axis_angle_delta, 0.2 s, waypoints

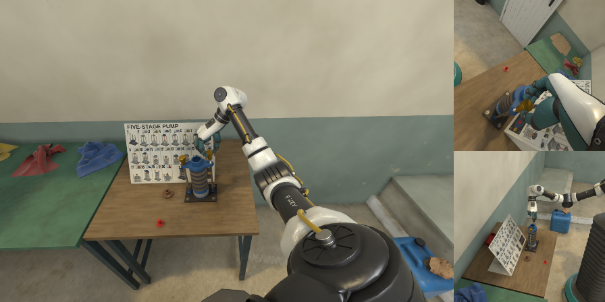R 521 -385 267, 0 0 -100, 39 92 0, 20, tips 15 30 124, 24 64 125, 6 65 125, -10 43 56, -22 42 51. Base. Head -42 41. Camera 56 -62 756, 57 -50 -65, -67 -75 0

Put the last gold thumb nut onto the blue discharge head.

position: 0.0 0.0 -0.1; rotation: -0.37 0.19 -0.91 0.1; gripper: 0.5; thumb: 0.1 1.3 -0.4; index: -0.1 -0.8 -0.2; middle: 0.0 -0.6 -0.2; ring: 0.0 0.0 0.0; little: 0.0 0.0 0.0
base: 0.0 0.0 0.0
